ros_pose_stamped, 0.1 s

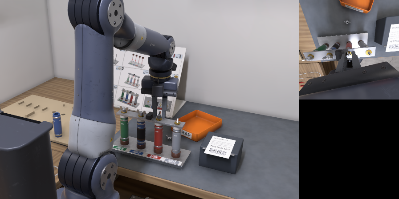R 426 -33 159, 0 0 -100, 21 -98 0, 18. Camera -504 -400 652, 84 36 -41, 40 -92 1
pose: {position: {x: 0.4255, y: -0.0328, z: 0.1589}, orientation: {x: 0.995, y: 0.103, z: 0.000, w: 0.000}}
gripper: {position: 0.0180}

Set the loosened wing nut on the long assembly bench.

pose: {position: {x: 0.4257, y: -0.0330, z: 0.1581}, orientation: {x: 0.994, y: 0.108, z: 0.000, w: 0.000}}
